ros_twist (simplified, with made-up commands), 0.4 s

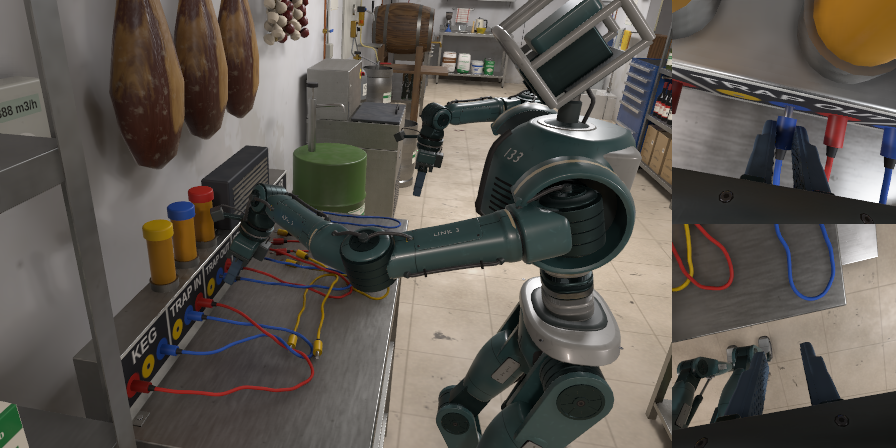R 289 -376 140, 14 1 -99, 0 -100 -1, 32. L 664 73 66, 43 0 -90, -1 -100 0, 16. Base. Camera 273 1003 647, 16 -90 -42, -98 -19 3

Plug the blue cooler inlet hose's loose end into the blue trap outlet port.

right_twist: {linear: {x: 0.000, y: 0.000, z: 0.000}, angular: {x: 0.00, y: 0.00, z: 0.00}}
right_gripper: {position: 0.032}
left_twist: {linear: {x: 0.025, y: -0.001, z: -0.002}, angular: {x: 0.00, y: -0.01, z: -0.01}}
left_gripper: {position: 0.000}
cmd_vel: {linear: {x: 0.000, y: 0.000}, angular: {z: 0.000}}
